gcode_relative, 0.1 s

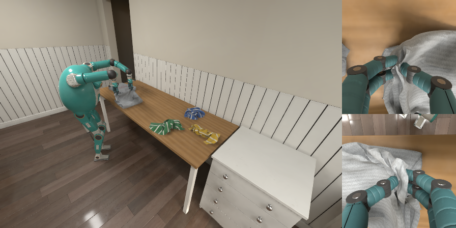R 324 83 913, 4 -6 -100, -57 82 -8, 1, tips 0 -9 143, 12 10 145, -12 9 145. L 501 207 912, 5 -9 -99, 46 -88 10, 0, tips 0 7 142, 12 -9 145, -12 -9 145. Base. Camera 581 -1679 1666, 22 82 -52, 97 -22 5

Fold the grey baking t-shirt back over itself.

T1 G91 G1 X1.2 Y-2.4 Z5.2 A0.0 B0.0 C0.0 S0.0
T2 G91 G1 X1.5 Y-3.4 Z5.0 A0.6 B0.6 C0.3 S0.0
